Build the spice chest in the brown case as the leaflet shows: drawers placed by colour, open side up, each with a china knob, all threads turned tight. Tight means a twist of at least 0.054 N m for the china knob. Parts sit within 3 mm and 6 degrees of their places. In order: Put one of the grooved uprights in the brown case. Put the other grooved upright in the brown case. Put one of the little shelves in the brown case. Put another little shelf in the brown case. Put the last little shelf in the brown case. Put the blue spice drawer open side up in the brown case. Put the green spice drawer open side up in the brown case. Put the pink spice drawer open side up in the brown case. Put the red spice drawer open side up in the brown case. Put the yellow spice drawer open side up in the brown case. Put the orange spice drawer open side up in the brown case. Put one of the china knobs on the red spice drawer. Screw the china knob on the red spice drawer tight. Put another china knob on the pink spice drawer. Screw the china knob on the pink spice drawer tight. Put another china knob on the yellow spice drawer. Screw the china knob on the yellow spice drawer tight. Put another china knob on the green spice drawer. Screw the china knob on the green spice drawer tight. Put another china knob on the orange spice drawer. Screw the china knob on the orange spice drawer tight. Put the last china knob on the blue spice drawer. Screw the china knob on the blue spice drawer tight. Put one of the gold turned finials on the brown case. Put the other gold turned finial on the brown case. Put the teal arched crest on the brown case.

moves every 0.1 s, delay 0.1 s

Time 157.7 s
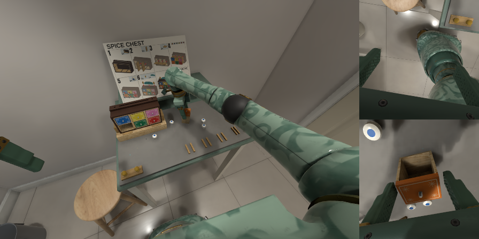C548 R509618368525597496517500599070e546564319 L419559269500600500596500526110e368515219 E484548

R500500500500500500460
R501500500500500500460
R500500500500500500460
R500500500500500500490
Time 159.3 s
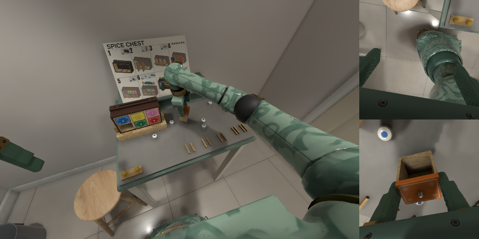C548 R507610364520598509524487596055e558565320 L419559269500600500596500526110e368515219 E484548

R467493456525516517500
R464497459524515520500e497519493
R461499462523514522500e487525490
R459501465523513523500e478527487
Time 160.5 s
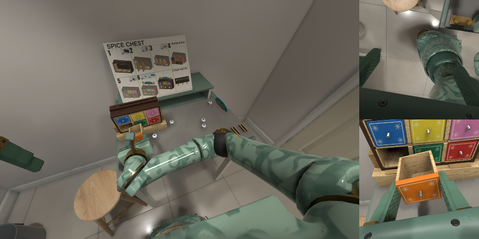C548 R455609324471541587592485537055e536588303 L419558269500600500596500526110e368515219 E484548

R484504502503499509500
R494501502
R500500501500500500500
hold
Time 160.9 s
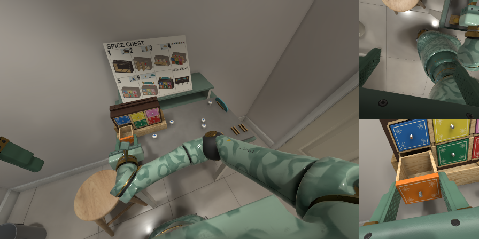C548 R443611323465526590593501536055e529587300 L419558269500600500596500526110e368515219 E484548

hold
R500500502
R499500504500501501500
R498500506
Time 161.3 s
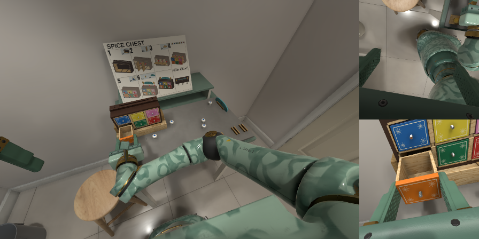C548 R443611324465526590593500536055e529587300 L419558269500600500596500526110e368515219 E484548

R498499507
R498499507
R498500506
R499500504
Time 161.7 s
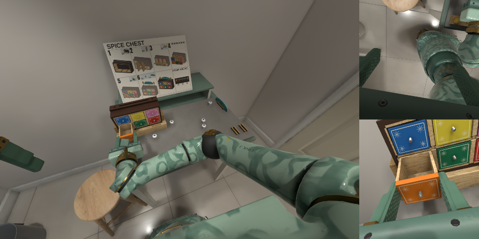C548 R442611327466526590594501535055e529585301 L419558269500600500596500526110e368515219 E484548

hold
hold
R497499510
R493499520
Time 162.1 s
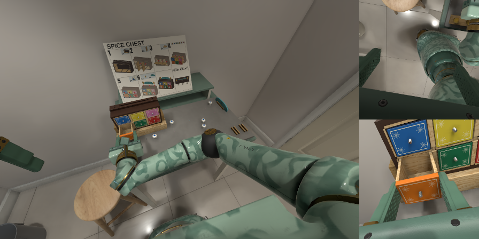C548 R442611328466526590594501535055e528585301 L419558269500600500596500526110e368515219 E484548

R491499524
R492499521
R496499512
R499499504500500500510
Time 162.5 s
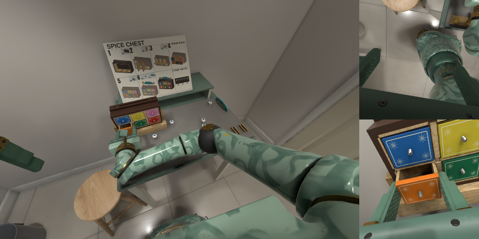C548 R438611337466526590594501535055e526581303 L419558269500600500596500526110e368515219 E484548

R500499500500500500509
hold
hold
R501500498
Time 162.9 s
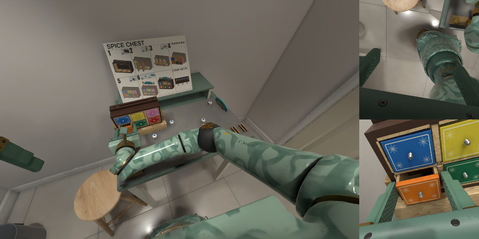C548 R438611338466526590594501535064e526580304 L419558269500600500596500526110e368515219 E484548

R505502489
R508503481
R506503485
R502501495500500499500e500500500
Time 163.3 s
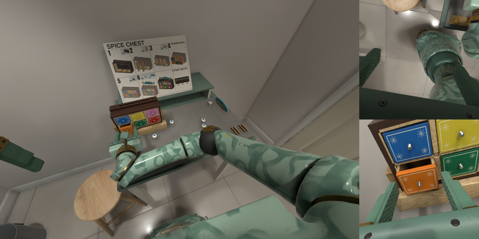C548 R440612333465526590593501535064e527582303 L419558269500600500596500526110e368515219 E484548

Re498497502
R500499500500500500500
hold
R501499500500500500462
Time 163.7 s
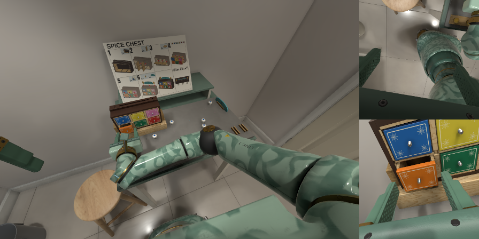C548 R440612332466526590594501535064e527582303 L419558268500600500596500526110e368515219 E484548

R500500500
hold
hold
R500499501
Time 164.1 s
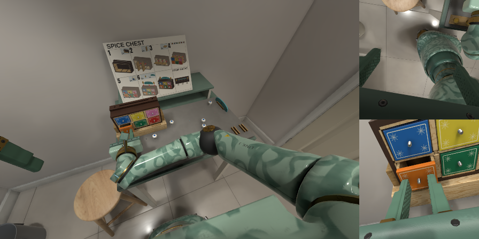C548 R440612332466526590594501535026e527582303 L419558269500600500596500526110e368515219 E484548

R497499508
R494500515
R495500515
R497499510
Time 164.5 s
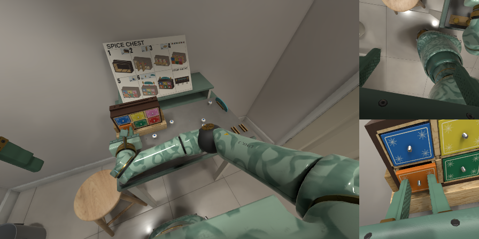C548 R439612336466526590594500535026e526581303 L419558269500600500596500526110e368515219 E484548

R498499504
hold
R500500501
hold
R501500499
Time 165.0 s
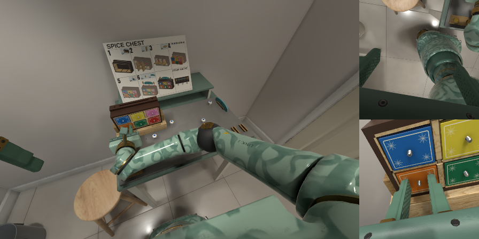C548 R438612338466526590594501535026e525580304 L419558269500600500596500526110e368515219 E484548

R504500491
R509500482499500500500
R519501487495500498500
R531503499490500495512e528500514
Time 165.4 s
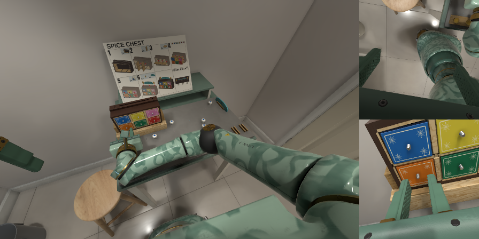C548 R440612333465528590593501536026e527582303 L419558269500600500596500526110e368515219 E484548

R546504510484499491500e543493523
R558505515480499489500e555488525
R565505517478499488500e561483523
R567505517476499488500
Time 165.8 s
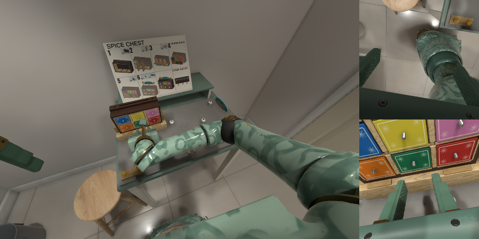C548 R461614337470553579593497537038e544580311 L419558269500600500596500526110e368515219 E484548

R567505516475498488500
R568504516474498487500
R568502515473498487500
R568501514473497488500
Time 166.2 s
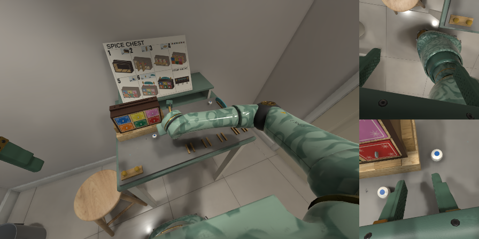C548 R489617344480581554591495542038e570570317 L419558269500600500596500526110e368515219 E484548

R569501514474497489500
R567500514475497490500
R561499513478498491500
R554499511481498492500
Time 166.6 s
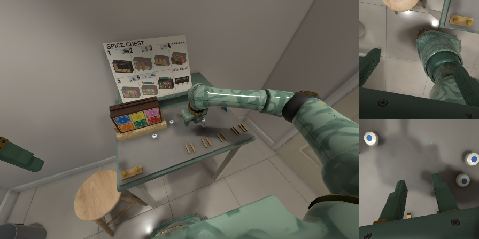C548 R517617350492597521588497547038e589559316 L419558269500600500596500526110e368515219 E484548

R543498508484498493500
R531498506488499495500
R517499503
R506499501498500499500
